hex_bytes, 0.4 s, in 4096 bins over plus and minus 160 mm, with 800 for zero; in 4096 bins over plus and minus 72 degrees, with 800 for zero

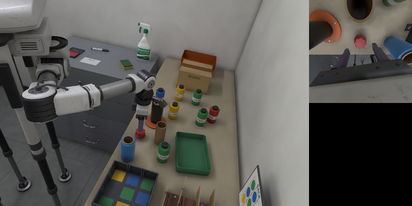R 10 652 687, -1 100 -1, -4 -1 -100, 68. Base. Camera 742, 7 61 79, 99 -11 0

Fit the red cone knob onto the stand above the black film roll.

7FD802836800800800617800800800
